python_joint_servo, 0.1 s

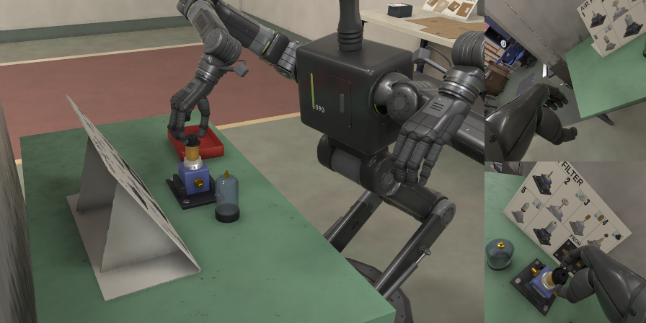R joints 137 29 -112 113 -98 69 -97, 496 -68 156, -1 -1 -100, 100 3 -1, 34, tips 15 22 125, 24 71 125, 6 71 125, -10 40 66, -22 40 58. L joints 18 80 44 115 89 -107 20, 350 457 242, 0 0 -100, -100 0 0, 52, tips 15 -13 124, 21 -80 125, 4 -80 125, -12 -81 122, -28 -83 109. Torso joints 185. Base. Camera 1033 918 652, -51 -73 -45, -82 57 0
right.servo_j([2.386, 0.510, -1.950, 1.973, -1.707, 1.212, -1.686])
right.gripper.move(0.034)
right.move_thumb(0.015, 0.022, 0.125)
right.move_index(0.024, 0.071, 0.125)
right.move_middle(0.006, 0.071, 0.125)
right.move_ring(-0.010, 0.040, 0.066)
right.move_little(-0.022, 0.040, 0.058)
left.servo_j([0.320, 1.404, 0.760, 2.013, 1.551, -1.875, 0.341])
left.gripper.move(0.052)
left.move_thumb(0.015, -0.013, 0.124)
left.move_index(0.021, -0.080, 0.125)
left.move_middle(0.004, -0.080, 0.125)
left.move_ring(-0.012, -0.081, 0.122)
left.move_little(-0.028, -0.083, 0.109)
torso.move(0.185)
base.move(0.000, 0.000, 0.000)

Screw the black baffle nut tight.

right.servo_j([2.311, 0.658, -1.891, 1.959, -1.608, 0.986, -2.279])
right.gripper.move(0.031)
right.move_thumb(0.015, 0.025, 0.124)
right.move_index(0.023, 0.068, 0.125)
right.move_middle(0.006, 0.069, 0.126)
right.move_ring(-0.010, 0.040, 0.065)
right.move_little(-0.021, 0.039, 0.060)
left.servo_j([0.321, 1.407, 0.762, 2.010, 1.553, -1.877, 0.340])
left.move_ring(-0.012, -0.080, 0.122)
torso.move(0.184)
